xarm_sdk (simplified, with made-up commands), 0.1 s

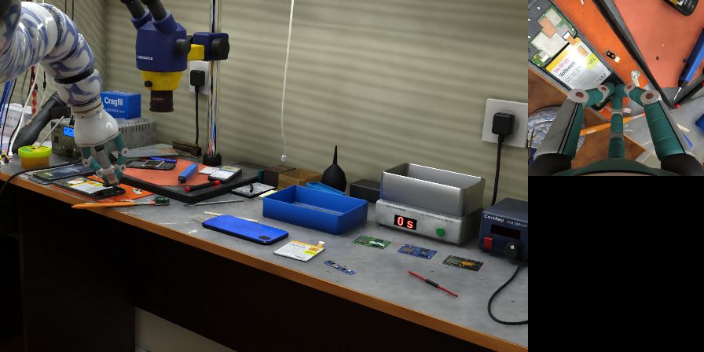R 762 230 40, 36 -1 -93, 33 -94 14, 3, tips 0 -11 147, 6 4 145, -9 7 147. Camera -136 -843 421, 77 59 -26, 61 -79 4
arm.set_servo_cartesian([762.5, 230.3, 40.0, 171.6, -19.7, 22.0])
arm.set_gripper_position(19)
arm.move_thumb(0.0, -10.7, 147.2)
arm.move_index(5.7, 3.5, 145.3)
arm.move_middle(-8.8, 7.2, 147.3)

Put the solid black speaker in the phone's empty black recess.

arm.set_servo_cartesian([762.1, 234.8, 36.1, 172.1, -19.4, 21.8])
arm.set_gripper_position(0)
arm.move_thumb(0.0, -7.6, 145.4)
arm.move_index(5.2, 3.3, 145.0)
arm.move_middle(-5.4, 2.9, 145.1)
